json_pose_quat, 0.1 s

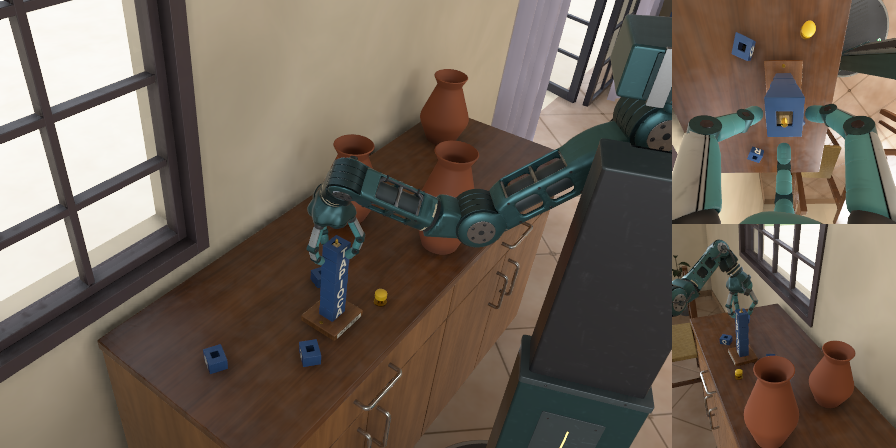R 1 534 222, 3 -2 -100, -79 -61 -1, 56, tips 0 -37 152, 33 19 153, -30 17 152. Base. Camera -996 283 1094, 77 19 -61, 27 -96 5
{"arm": {"position": [0.001, 0.534, 0.222], "rotation": [0.002, 0.897, -0.442, 0.016], "gripper": 0.056, "thumb": [0.000, -0.037, 0.152], "index": [0.033, 0.019, 0.153], "middle": [-0.030, 0.017, 0.152]}, "base": [0.000, 0.000, 0.000]}

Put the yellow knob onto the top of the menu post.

{"arm": {"thumb": [0.000, -0.037, 0.153], "index": [0.032, 0.018, 0.153], "middle": [-0.032, 0.018, 0.153]}}
